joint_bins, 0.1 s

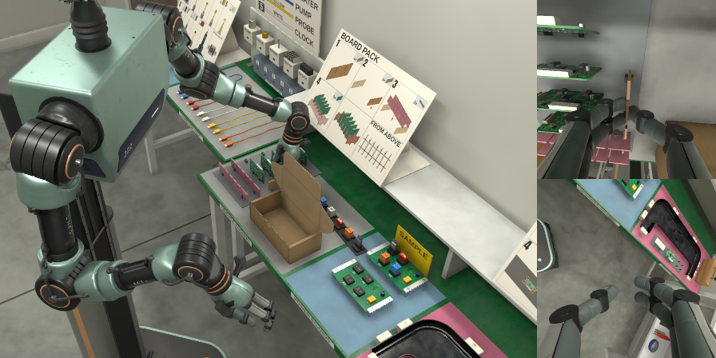R joints -10 6 131 13 -92 9, 440 -215 291, 47 15 -87, 89 -8 46, 20, tips 0 -19 145, 12 18 146, -12 18 146. L joints -4 37 66 44 -79 121, 307 499 46, -18 -11 -98, 73 -68 -6, 0, tips 0 9 144, 12 -6 146, -12 -6 146. Torso joints 909. Base. Camera 656 -916 1341, -20 72 -67, 96 26 0

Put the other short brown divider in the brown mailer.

128 128 128 128 128 128 41 128 128 128 128 128 128 128 128 128 122 133 143 131 122 126 0 128 128 128 128 128 128 128 128 128 128 128 128 128
